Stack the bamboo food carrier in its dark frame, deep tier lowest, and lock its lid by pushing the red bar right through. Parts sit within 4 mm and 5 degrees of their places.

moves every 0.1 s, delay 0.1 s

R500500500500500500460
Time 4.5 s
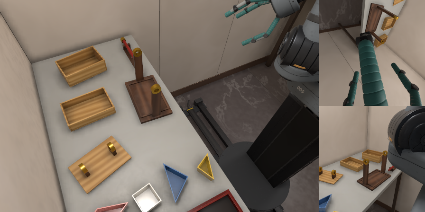C554 R573624432427567515470489405128e609529388

R498500499501499500460
R494501498502497500460
R486502495505493500460
R478502492508488501460
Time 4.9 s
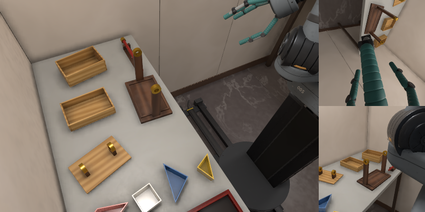C554 R570624431426566513476492403108e608530388

R470503489511484501460
R463503487514480501460
R458504485516478501460
R457504485516478502460
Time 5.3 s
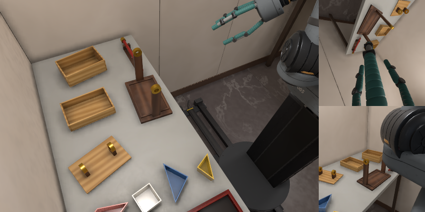C554 R554626426423563504505512401071e604531389

R458504485516477502500
R458505485516477502500
R457505485517477502500
R457504485517478502500
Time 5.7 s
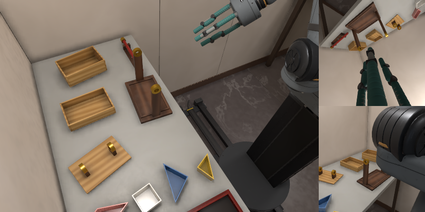C554 R535628419422562491537535414041e596535391

R458504486517478502500
R458504486516477502500
R457505486516477502500
R457505486517478502500
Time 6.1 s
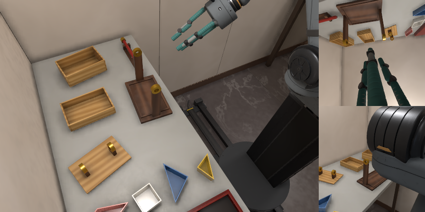C554 R516630412425563479562554443040e585539391

R457504486517478502500
R458504486517477502500
R458505487516477502500
R457505487516478502500
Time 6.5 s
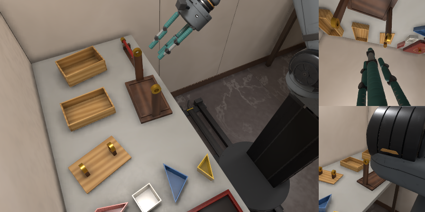C554 R500632406432567472573564477040e576542391

R457505487517478503500
R457504486517477503500
R457504487516477502500
R457505488516478502500
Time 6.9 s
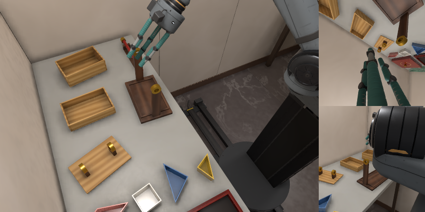C554 R481634400441573466572567519040e563548390

R457505488517478503500
R457504487517477503500
R457504487516477503500
R457505489516478503500
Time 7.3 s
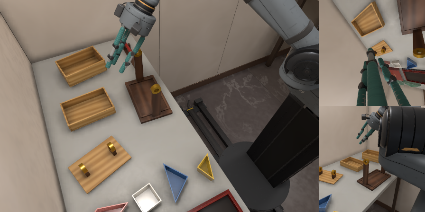C554 R461637393453581466554557562040e544559390

R461505491514480502500
R466503492512483502500
R475502495509488502500
R484501497506493502500
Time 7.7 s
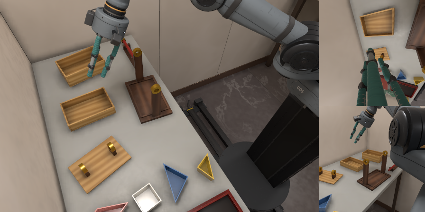C554 R448639389460586470536545582040e534570391

R491500499503497502500
hold
hold
hold
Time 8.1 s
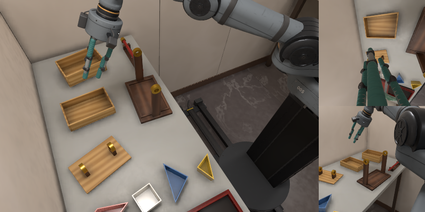C554 R445639388460587471532542585040e531577392

hold
hold
R499500501
hold
hold
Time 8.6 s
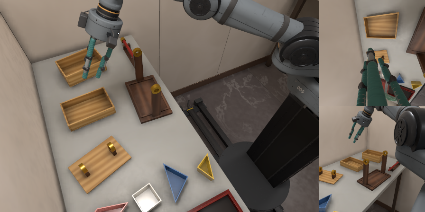C554 R444639388459587471532543585040e531577392

hold
hold
B500496500
B500487500
B500474500
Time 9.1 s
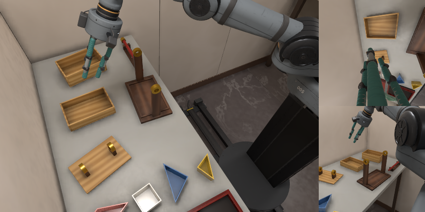C554 R444639389459587471532543585040e530577393

B500461500
B500450501
B500443501
B500438501
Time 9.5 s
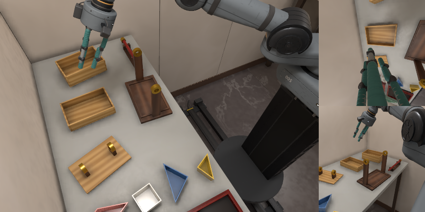C554 R436639405459587472532543585040e521577412

B500437500
B500439500
B500445500
B500452501
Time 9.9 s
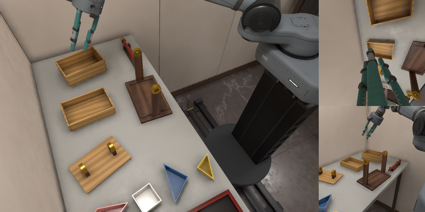C554 R425639427459587471532543585040e512577431

B500462501
B500474500
B500487500
hold
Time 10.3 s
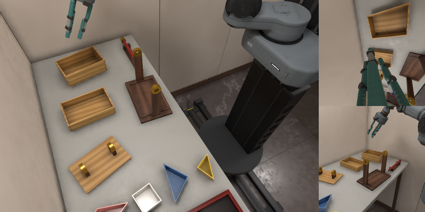C554 R417639444460587471531543585040e504577447

hold
hold
R500500501500500500500
hold
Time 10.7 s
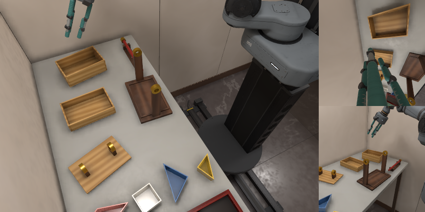C554 R418639442460587471531543585040e504577446

R500500501
hold
hold
hold
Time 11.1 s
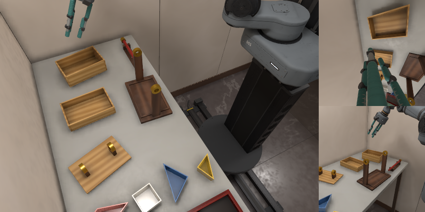C554 R418639443460587471531543585040e504577447

R500504500e500504500
R500510500e500510500
R500516500e500516500
R500521500e500519500
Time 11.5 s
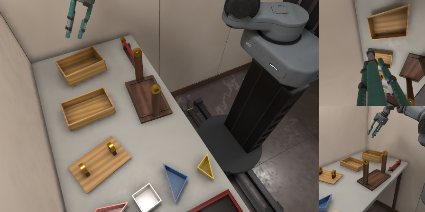C554 R418641443460587471531543585040e504579447

R500526500e500522499
R500525500e500522499
R500523500e500521500
R500521501e500521500
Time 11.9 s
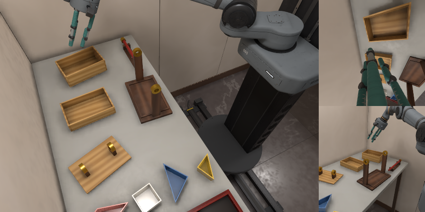C554 R417653443460587471531543585040e504591447

R500519501e500519500
R500518500e500518500
R500519499e500518500
R500518500e500519500
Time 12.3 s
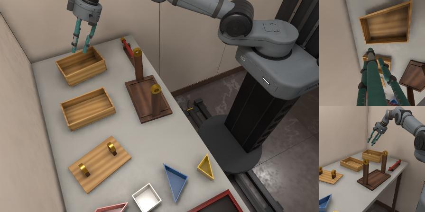C554 R417660443460587471531543585040e504597447

R500518500e500519500
R500520500e500519500
R500519500e500519500
R500518500e500518500
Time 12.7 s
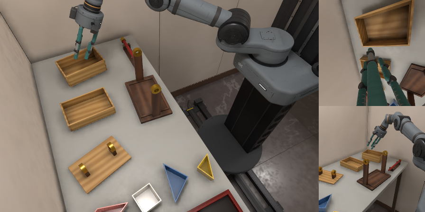C554 R417668443460587471531543585040e504605447

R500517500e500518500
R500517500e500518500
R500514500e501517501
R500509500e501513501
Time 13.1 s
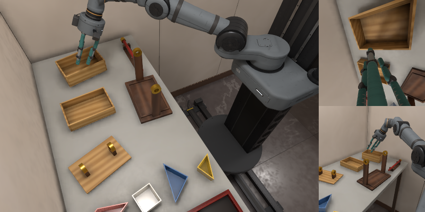C554 R417677443460587471531543585040e504615447

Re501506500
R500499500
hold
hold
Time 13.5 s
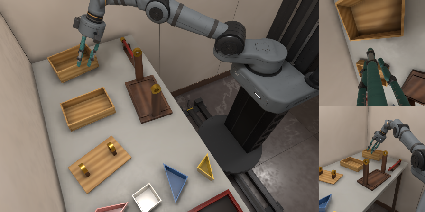C554 R417678443459587471531543585040e504616447

hold
R500496500e500496500
R500488500e500488500
R500480500e500481500
R500477500e500479500
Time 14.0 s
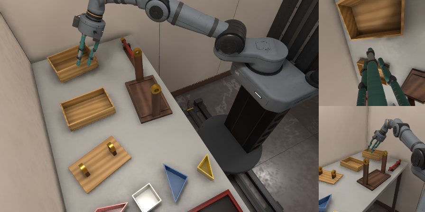C554 R417676443460587471531543585040e504614447

R500478500e500478500
R500483500e500480500
R500490500e500488500
hold
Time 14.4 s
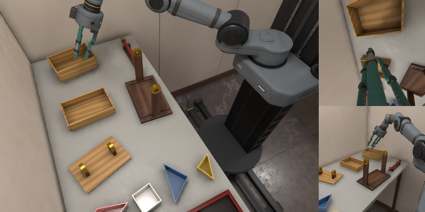C554 R418666443460587471531543585040e504604447

hold
hold
R500500500
hold
R500501498
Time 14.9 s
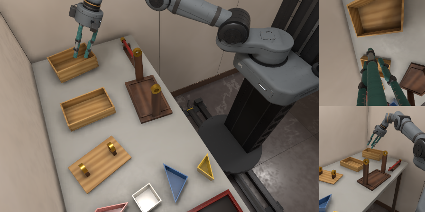C554 R417665443460587471531543585040e504604447

R501503494
R501506488
R501510482
R502514474
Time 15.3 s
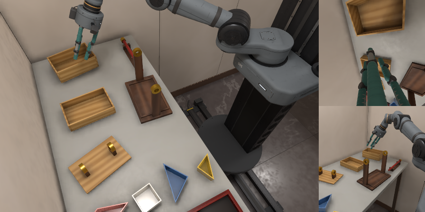C554 R418667440460587471531543585040e504602445

R502517469
R502516468
R502515473500501500500
R502511481
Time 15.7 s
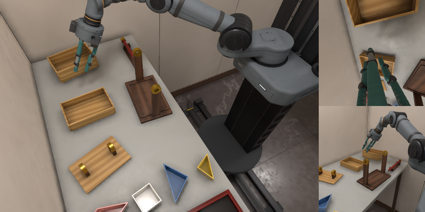C554 R418674428460587471531543585040e504599435

R502506488
R501503494
hold
hold
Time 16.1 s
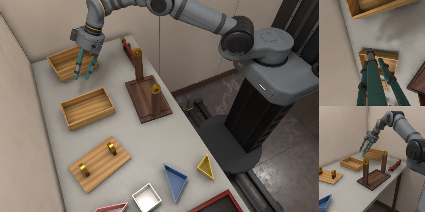C554 R419677422459586471531543584040e505598430

hold
hold
hold
R500500499
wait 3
B500495500
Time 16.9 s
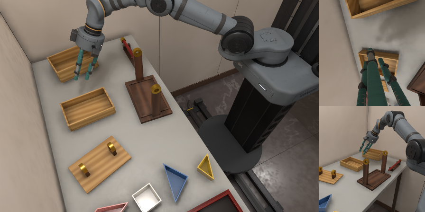C554 R419677421459587471531543584040e505598430

B499483500
B499467500
B500454500
B500447500
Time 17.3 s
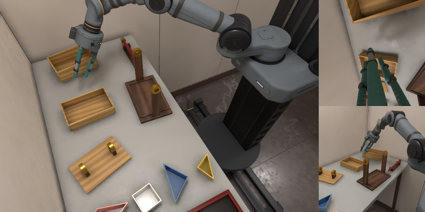C554 R415677430459587471531543585040e500598441

B500449500
B500457500
B500471500
B500487500
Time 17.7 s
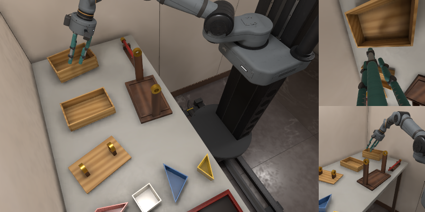C554 R406677448459587471532544584040e492598456

hold
hold
hold
hold
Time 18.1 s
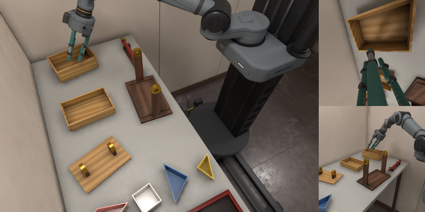C554 R405677450459587471531543585040e491598459

hold
hold
hold
R500500500501500499500
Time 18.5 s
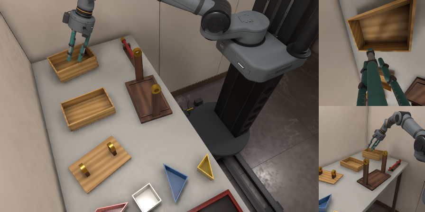C554 R405677450459587471531543584040e491598459

R499502500502500498500
R498510498502500497500
R497518497502500497500
R496522497
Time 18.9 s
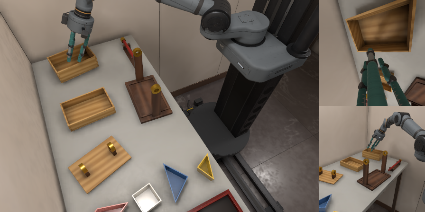C554 R405679450462588473533541585040e490601458

R497522498
R497521499
R497520498
R498516499
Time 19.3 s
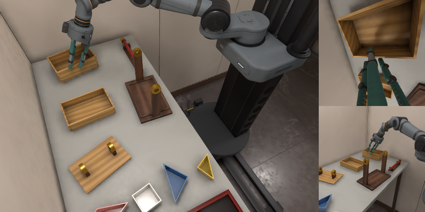C554 R404688449463589474533539586040e487608458

R499511499
hold
hold
R499500500
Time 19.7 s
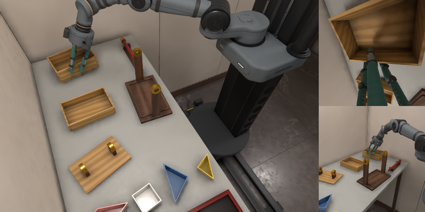C554 R403693448463589473533539586040e486611458

R499500500500500500460
hold
hold
hold
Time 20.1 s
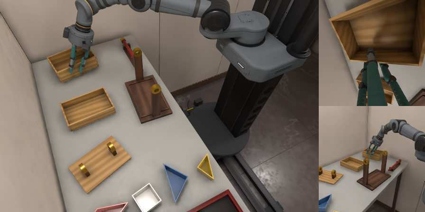C554 R403693448463589474533539586036e486612458

hold
hold
hold
hold
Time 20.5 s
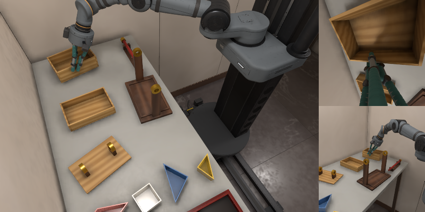C554 R403693448463589473533539586013e486612458

hold
hold
R500495500
R500489500
R500478500
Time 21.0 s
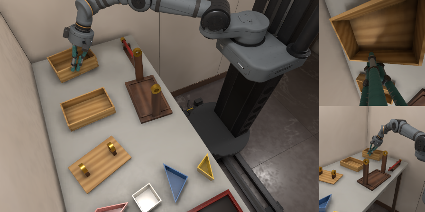C554 R403693448463589473533539586012e486611458

R502468500500501500500
R508458496501506500500
R514452492501510501500
R519450488501513500500
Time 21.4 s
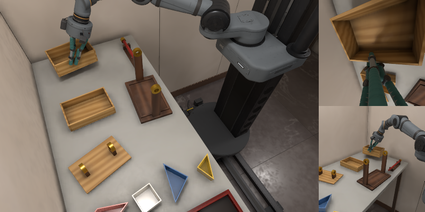C554 R404681448462589474537540584012e489602456

R521451489501515499500
R521452489501516499500
R522453489501516500500
R523455488501516500500
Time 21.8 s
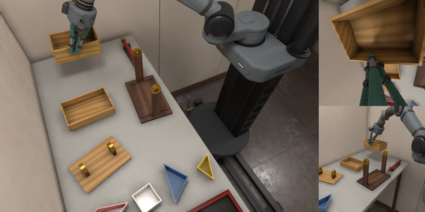C554 R412659443457589483555540574012e501581446

R524459487501517500500
R524465487501518499500
R524472487501518499500
R524479487501518500500
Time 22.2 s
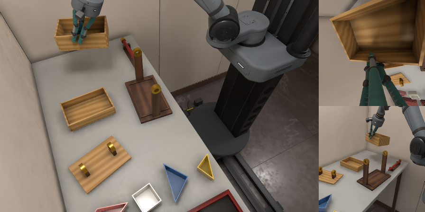C554 R423642438454589495572540557012e515569435

R524484487501518500500
R525490487501518499500
R525495487501518499500
R525498487501518500500
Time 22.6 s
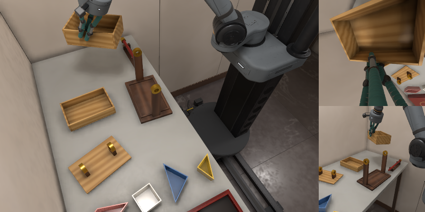C554 R435635432455589509586540532012e528564424

R525499487501518499500
R525500487501518499500
R525500488501518499500
R525499487501519500500
